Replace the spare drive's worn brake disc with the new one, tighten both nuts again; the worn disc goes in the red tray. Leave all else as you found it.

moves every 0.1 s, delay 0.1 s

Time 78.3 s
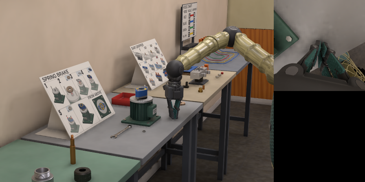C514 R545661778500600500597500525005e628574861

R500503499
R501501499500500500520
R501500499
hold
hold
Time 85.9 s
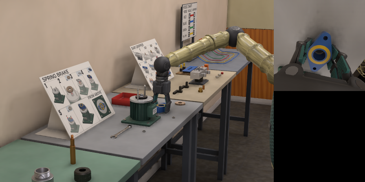C514 R531661805500600500592500461053e633574863

hold
R500500499
R501500499500500500521
hold
hold
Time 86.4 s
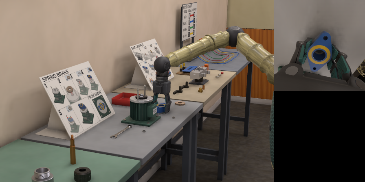C514 R531662805500600500592500461067e633574863

hold
hold
hold
R500489500e502500501
R500478500
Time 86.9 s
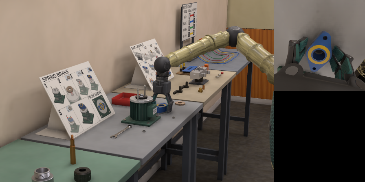C514 R531661805500600500592500461074e633575863

R500465499
R500456499e508485497
R500450498e507484496
R499448496e504483493
